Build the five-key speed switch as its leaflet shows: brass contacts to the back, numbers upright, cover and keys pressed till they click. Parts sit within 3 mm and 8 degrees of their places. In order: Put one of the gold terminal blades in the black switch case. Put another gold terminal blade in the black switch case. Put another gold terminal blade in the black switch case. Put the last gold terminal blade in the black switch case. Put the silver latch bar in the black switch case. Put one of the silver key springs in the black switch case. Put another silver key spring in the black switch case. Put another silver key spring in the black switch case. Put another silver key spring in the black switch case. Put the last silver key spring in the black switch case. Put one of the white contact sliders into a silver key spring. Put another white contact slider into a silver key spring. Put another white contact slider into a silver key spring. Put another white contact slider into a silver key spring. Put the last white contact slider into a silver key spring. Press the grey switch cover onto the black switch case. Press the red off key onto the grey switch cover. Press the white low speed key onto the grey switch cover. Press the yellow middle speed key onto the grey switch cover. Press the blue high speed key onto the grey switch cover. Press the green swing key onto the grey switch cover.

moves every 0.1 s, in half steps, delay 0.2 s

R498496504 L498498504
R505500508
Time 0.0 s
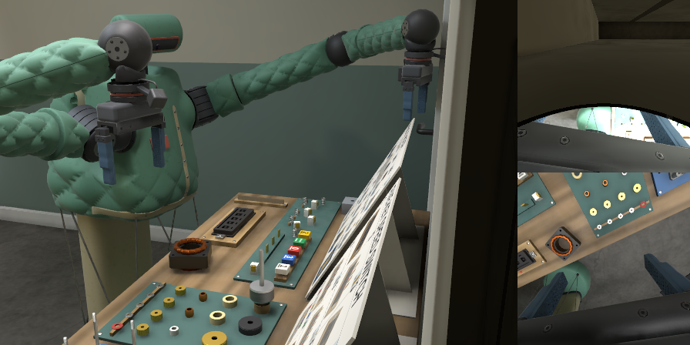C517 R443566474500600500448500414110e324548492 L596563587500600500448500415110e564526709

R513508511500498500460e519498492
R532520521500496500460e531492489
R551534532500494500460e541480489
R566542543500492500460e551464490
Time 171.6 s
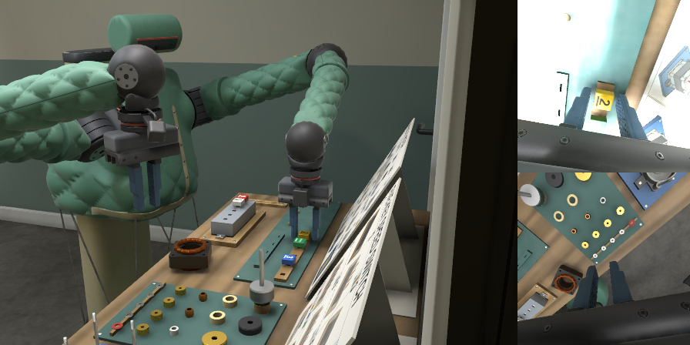C517 R452575456500600500426500433018e333553487 L522618523500600500595500467036e544533645

hold
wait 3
L500484502
L498466502e487490487
L496442504502500498500e483478489
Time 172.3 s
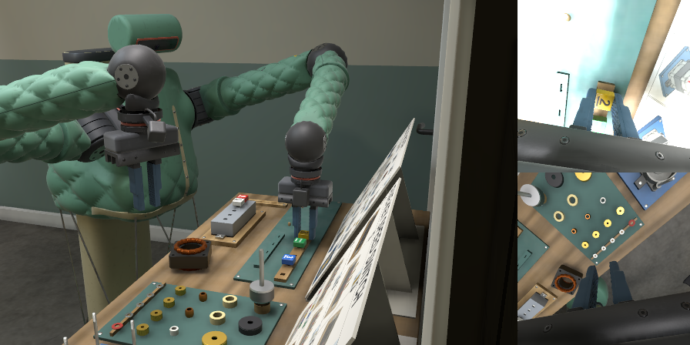C517 R452575456500600500426500433018e333553487 L522618523500600500595500467023e544532645

L491426509502500496500e481472491
L477430518502498496500
L460444527502498496500
L439468539503500494500
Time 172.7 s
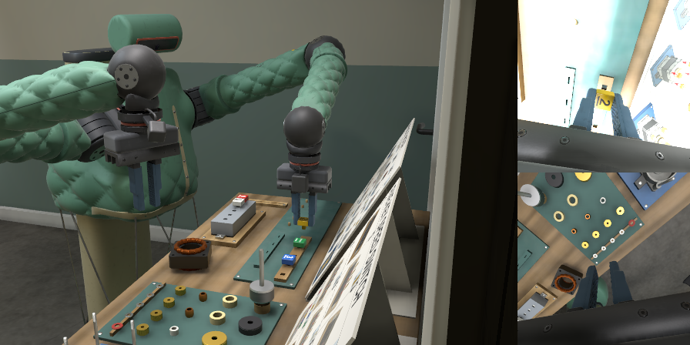C517 R452575456500600500426500433018e333553487 L521609524501600501595499467023e542526647

L422486549503500492500
L408496556505500492500e475466494
L403496560505498492500e473464490
L401496560505498492500e471466488
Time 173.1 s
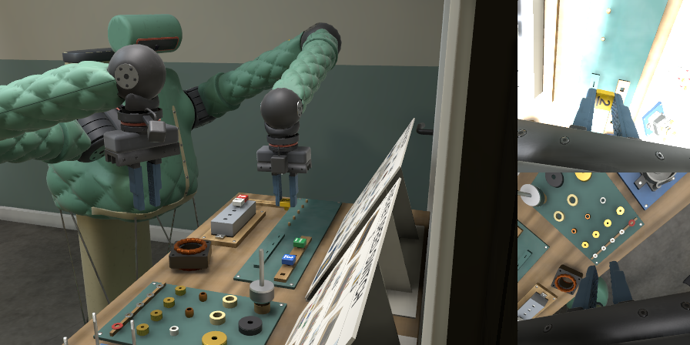C517 R452575456500600500426500433018e333553487 L510601531506600502595495468023e539517650

L406498558503500494500e471470486
L422508549504500496500
L439518539504498496500
L464526523
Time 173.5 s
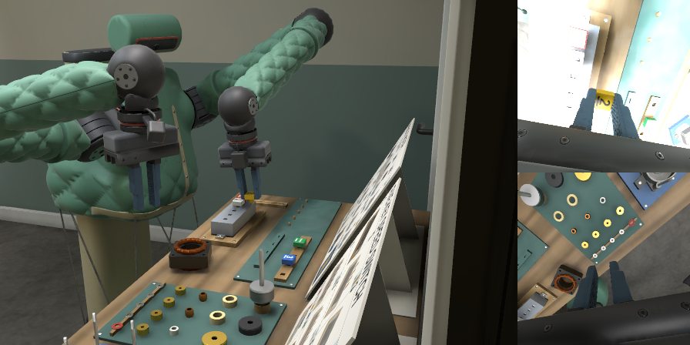C517 R451575456500600500426500433018e334553487 L490601543512599505594490468023e533507650

L487526509
L498516504
hold
hold
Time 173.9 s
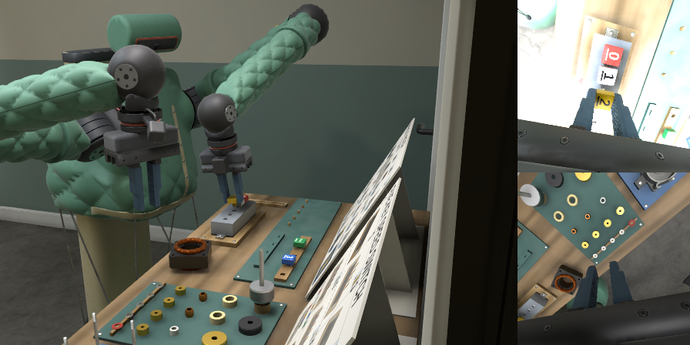C517 R452575456500600500426500433018e334552487 L481606548514599507594489469023e531506648

hold
L498500502
L498504504
L498506504
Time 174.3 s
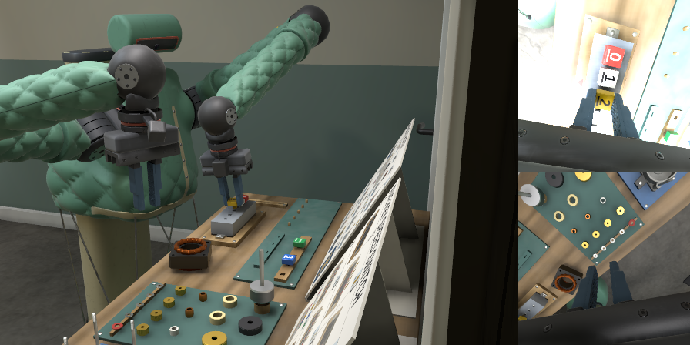C517 R452575457500600500426500433018e334553487 L481607548514599507594489469023e531506648

hold
L496500500
L494500498498502502500
L498502500491502515500
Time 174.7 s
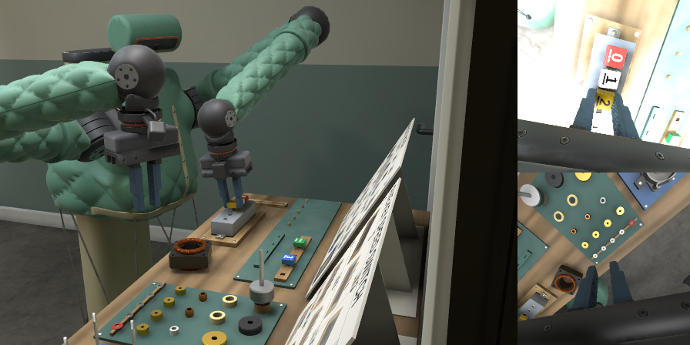C517 R452575456500600500426500433018e334552487 L481609548514599507594489469023e531507647

L500504504486500527500
L502508506488500525500
L500510504
L498506502
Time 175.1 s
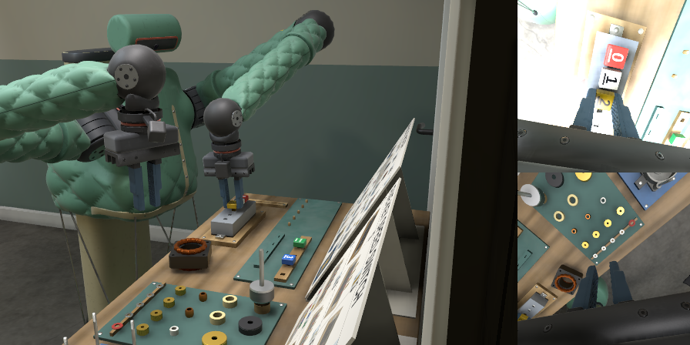C517 R452575457500600500426500433018e334552487 L481609548505600502595496469023e537511651

hold
L498506502500500500500
hold
hold
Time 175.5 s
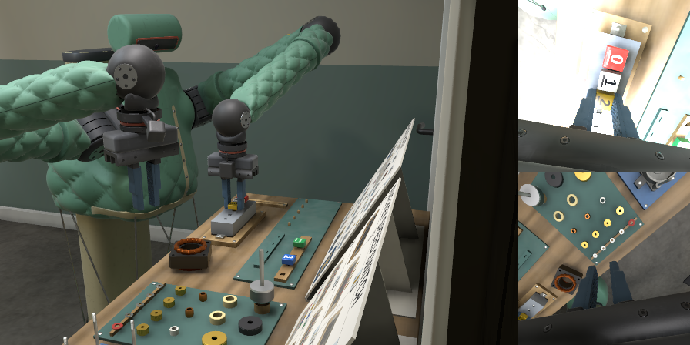C517 R451575456500600500426500433018e333553487 L481610548500600500595500469023e540514653

L498498504
L498492504
hold
hold
